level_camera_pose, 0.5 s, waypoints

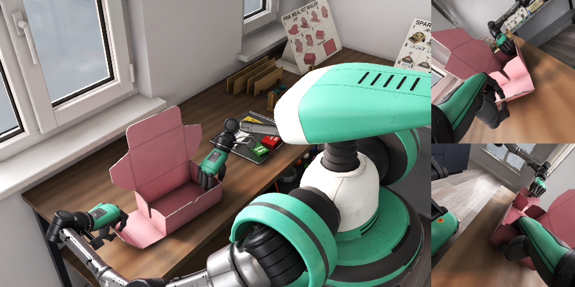R -8 972 1027, 2 98 -19, -67 -13 -73, 3, tips 15 39 123, 20 58 125, 5 57 123, -12 55 120, -27 56 109. L -285 945 830, 18 95 24, -55 30 -78, 0, tips 17 -34 107, 20 -49 106, 7 -44 64, -10 -42 57, -21 -41 52. Base. Camera 998, 0 60 80, 100 1 0
R498743507502598481433487427003t500500500i500500500m500500500r500500500l500500500 L429736457518595524445530422000t500500500i500500500m500500500r500500500l500500500 B500500500

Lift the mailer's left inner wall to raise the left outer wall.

R498743507502598481433487427000t499526488i500485494m500493497r500496499 L435726465506600507442509419000t503486490i504516488m500499499r500500499
